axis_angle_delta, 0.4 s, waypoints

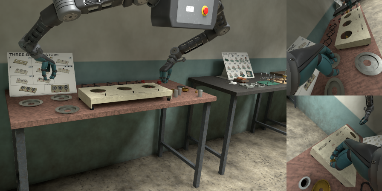R 334 -233 117, 0 0 -100, -10 100 0, 7, tips 16 36 124, 24 57 125, 5 57 125, -11 43 56. L 464 537 178, -1 0 -100, -42 91 0, 27, tips 15 -26 125, 24 -68 125, 6 -68 125, -10 -40 66. Base. Camera -932 943 490, 76 -59 -27, -60 -80 6

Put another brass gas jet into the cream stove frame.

right position: 2.0 2.8 0.0; rotation: 0.01 0.00 1.00 26.1; gripper: 0.0; thumb: 0.0 1.0 -0.3; index: -0.1 -0.5 -0.2; middle: 0.0 -0.5 -0.2; ring: 0.0 0.0 0.0
left gripper: 2.7; thumb: 0.0 0.0 0.0; index: 0.0 0.0 0.0; middle: 0.0 0.0 0.0; ring: 0.0 0.0 0.0
base: 0.0 0.0 0.0
